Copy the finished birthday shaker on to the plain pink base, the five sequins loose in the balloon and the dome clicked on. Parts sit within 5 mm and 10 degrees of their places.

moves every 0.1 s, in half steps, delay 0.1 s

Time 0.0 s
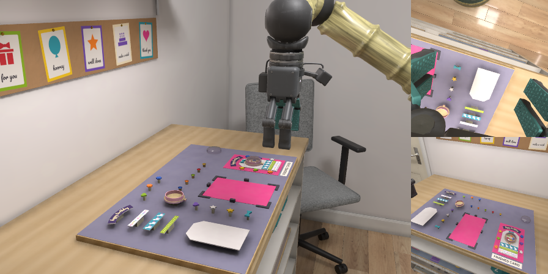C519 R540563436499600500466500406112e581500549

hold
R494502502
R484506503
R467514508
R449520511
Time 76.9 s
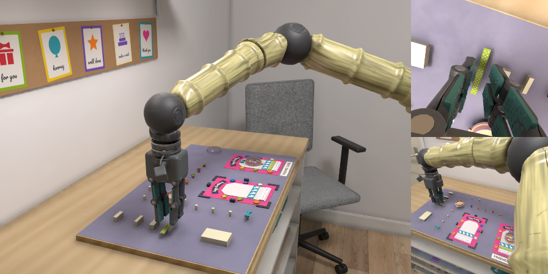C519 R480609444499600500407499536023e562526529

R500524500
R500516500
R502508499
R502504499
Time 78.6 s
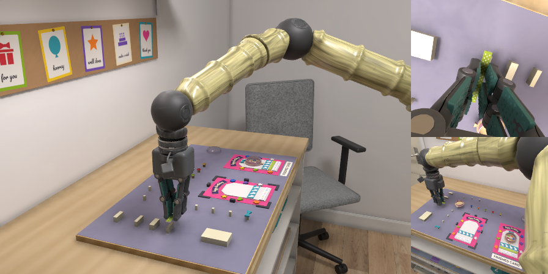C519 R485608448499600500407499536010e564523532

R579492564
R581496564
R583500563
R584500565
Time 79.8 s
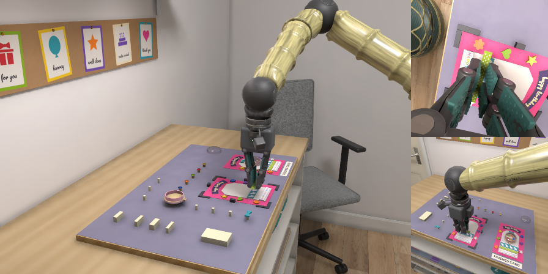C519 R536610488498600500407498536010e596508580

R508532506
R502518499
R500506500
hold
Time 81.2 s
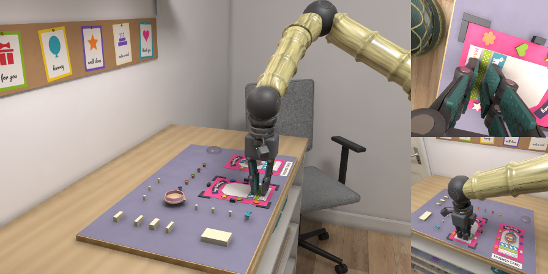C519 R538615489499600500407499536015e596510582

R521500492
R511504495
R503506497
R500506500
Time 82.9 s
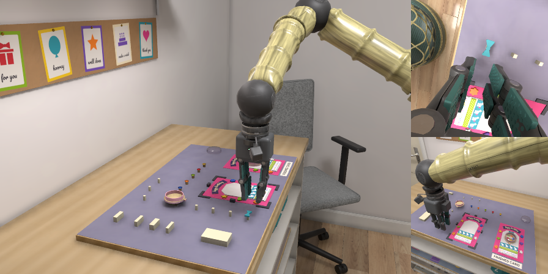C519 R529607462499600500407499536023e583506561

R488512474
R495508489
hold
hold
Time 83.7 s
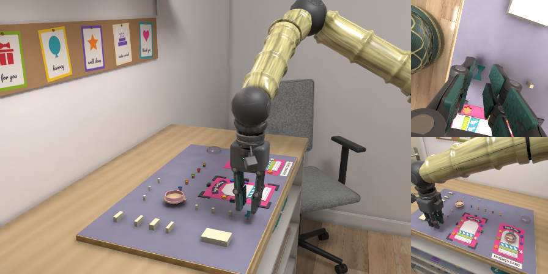C519 R526610456499600500407499536023e579508554

R500516500
R502510499
hold
hold
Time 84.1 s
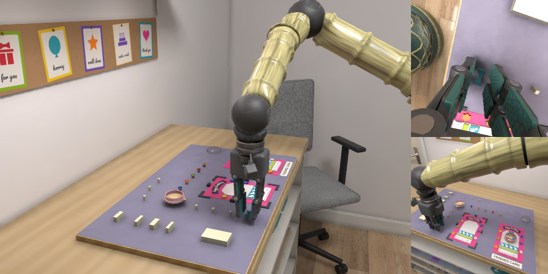C519 R527614456499600500407499536023e577510554

R500500500500500500487
hold
hold
hold
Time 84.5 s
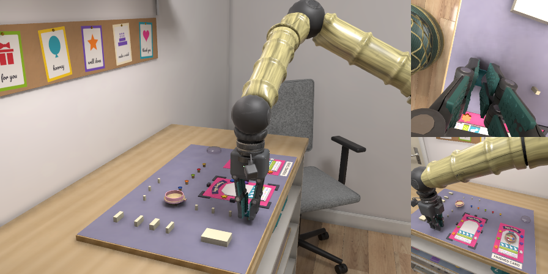C519 R526614456499600500407499536012e577510554

hold
hold
R500492500
R499482502
R496472514
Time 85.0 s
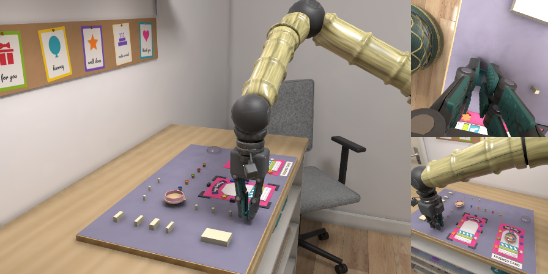C519 R526613456499600500407499536012e577510554

R492468529
R485474556
R479486577
R476494587
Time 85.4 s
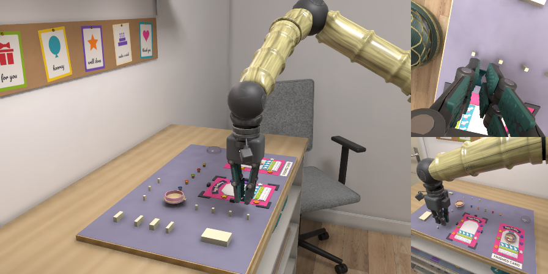C519 R524607465499600500407499536012e581508560

R474500589
R476502588
R476506586
R478516582
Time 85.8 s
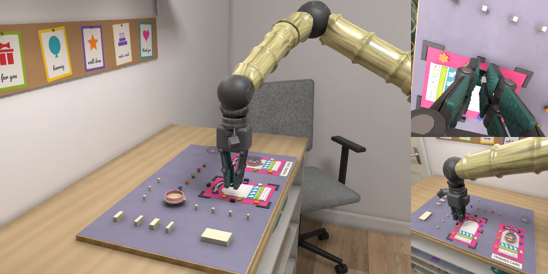C519 R519607484499600500407499536012e588511573

R481526570
R488534543
R494538521
R497528505
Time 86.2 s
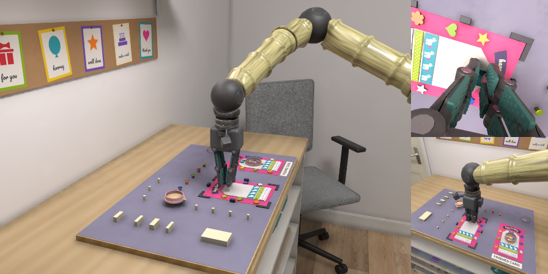C519 R515613497499600499407500536012e591515581

R500514500
hold
R501502498
hold
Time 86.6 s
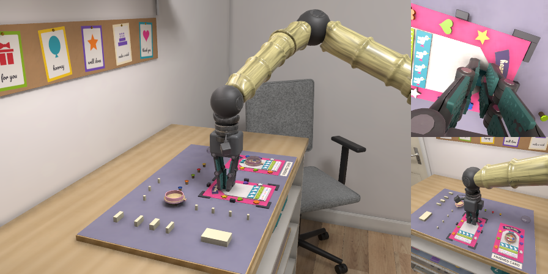C519 R515616498499600500407499536012e591517582

hold
R500498500500500500505
hold
R500500500
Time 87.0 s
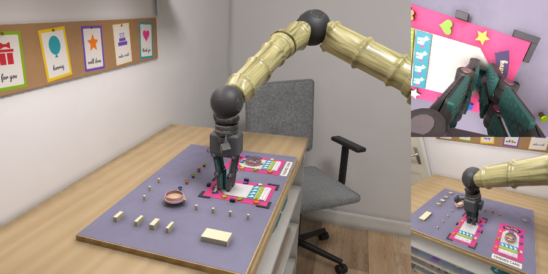C519 R515616498499600500407499536016e590517581

hold
hold
R500494500
R503490497
R515492494
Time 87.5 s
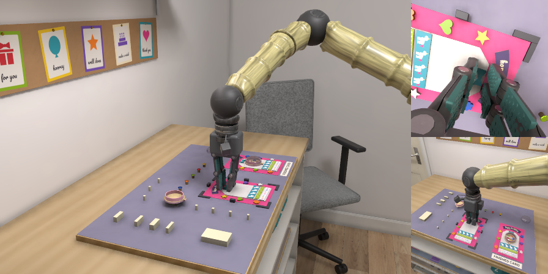C519 R515616498499600500407499536017e591517581

R524498491
R519500492
R508502498
R500504500
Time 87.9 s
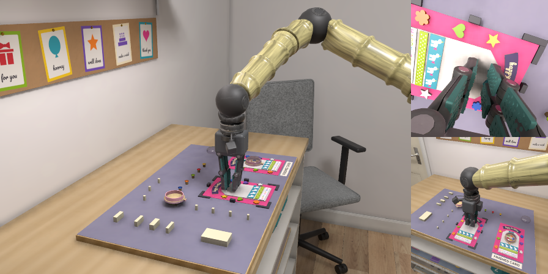C519 R519615496499600500407499536017e592516582

R500504500
hold
hold
R499494498
R498482499500500500508
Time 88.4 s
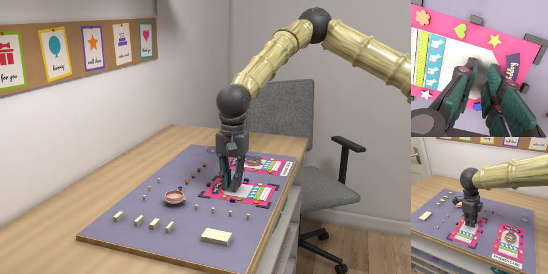C519 R519615496499600500407499536017e592516582

R488468493
R473460485500500500529
R450468473
R428480463501500498525
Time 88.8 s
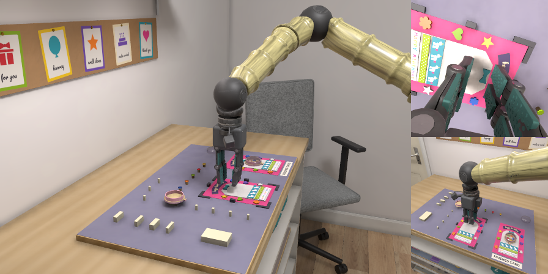C519 R516609495499600500407499536037e591514580

R419490459
R418494455
R420498457
R421502459
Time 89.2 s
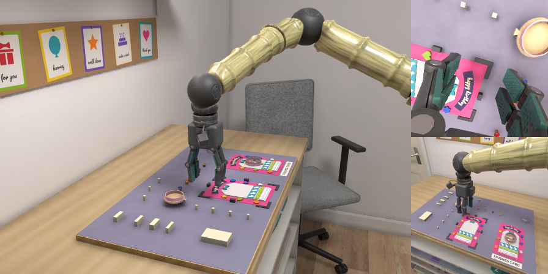C519 R499606486501600500407500536062e581517568

R429502465
R441502470
R458500479499500504500
R473500485
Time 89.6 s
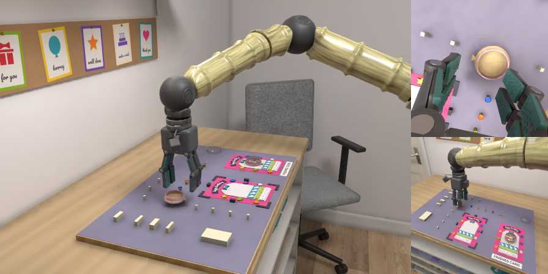C519 R484606479501600500407501536062e572522555

hold
R498500499
hold
hold
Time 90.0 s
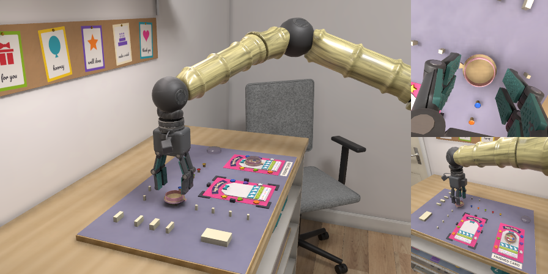C519 R480606477499600500407499536062e570523552

R500510500
R500522500
R500524500
R500516500
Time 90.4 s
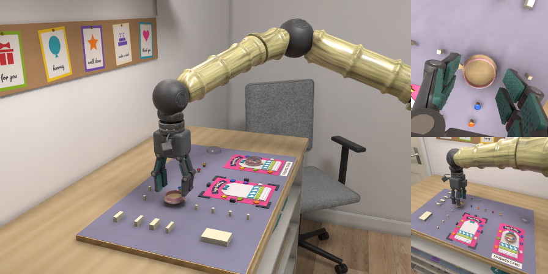C519 R480609477499600500407499536062e570524552

R501508498
R501504498
R500502500
R500500500500500500482
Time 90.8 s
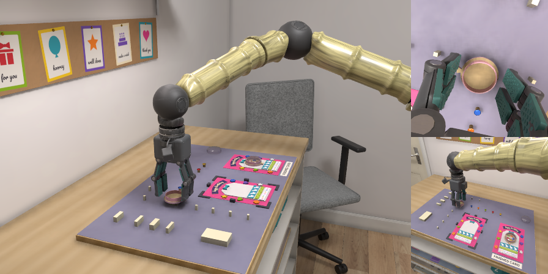C519 R480611477499600500407499536062e569525552

R500500500
hold
hold
hold
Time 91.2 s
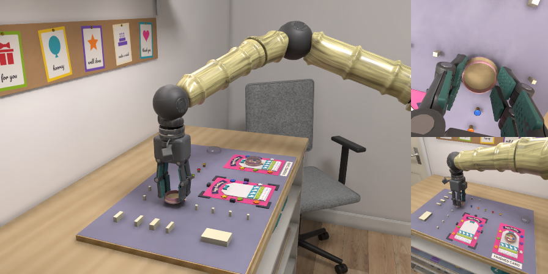C519 R480611477499600500407499536046e569525552

hold
R500492500
R502482501e506486498
R514472506e513478509
R533468513e521472523
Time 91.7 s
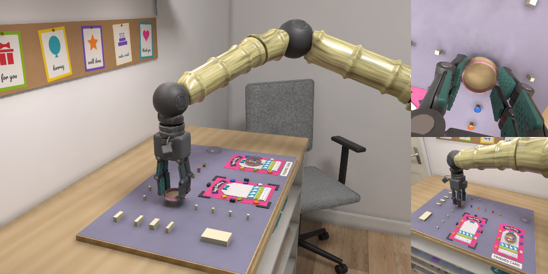C519 R481609477499600500407499536046e570524552

R555474523e533466542
R576486532
R586492537
R588496537
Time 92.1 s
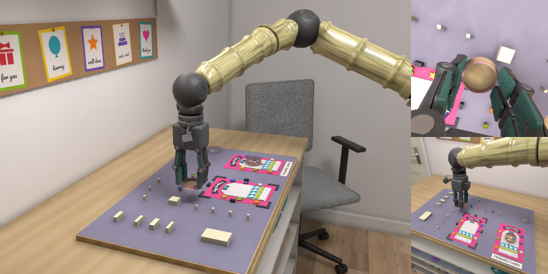C519 R494604483498600500407498536046e577517561

R586500537
R585504535
R583510534
R576518532
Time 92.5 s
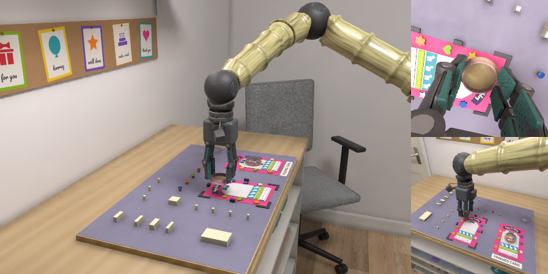C519 R513605490498600500407498536046e588512574

R555530523
R531538514
R514532504
R502518499
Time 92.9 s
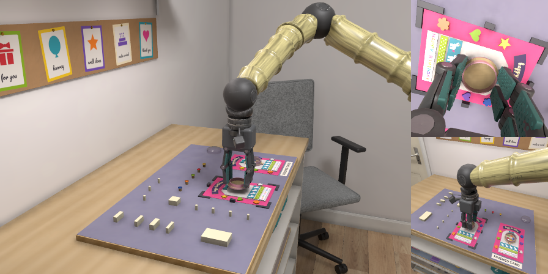C519 R523612495499600500407499536046e594512582

R500508500
hold
hold
hold
R499502498
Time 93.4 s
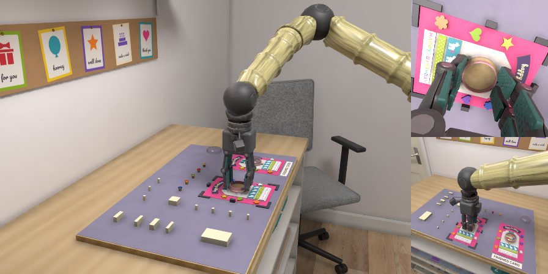C519 R523613495499600500407499536046e594513582

R499506498
R501506498
R501504498
R502502499499498498500
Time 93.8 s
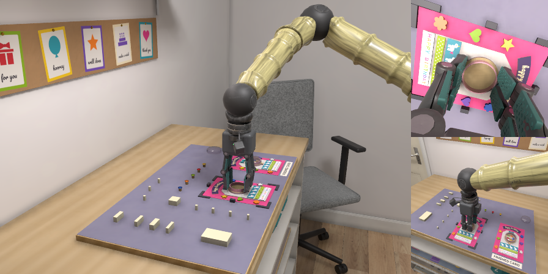C519 R523614494499600500407499536046e593513582

hold
R500502500
hold
R500502500500500500510
hold
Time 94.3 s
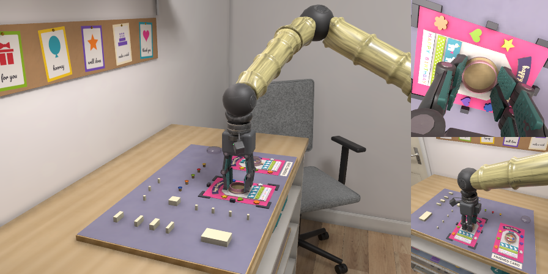C519 R523614494500600500407500535046e593514582

hold
hold
R499498498
R499488498
R499476502502500499492
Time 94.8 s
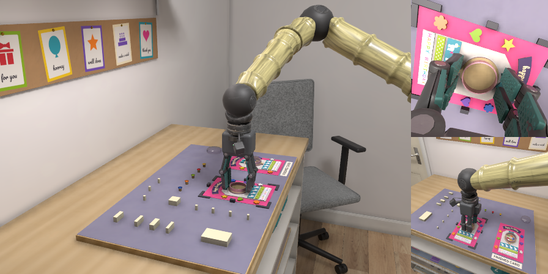C519 R523614494500600500407500535056e593514582

R491468519
R479466542500500500476
R467474570
R458486590500500500488
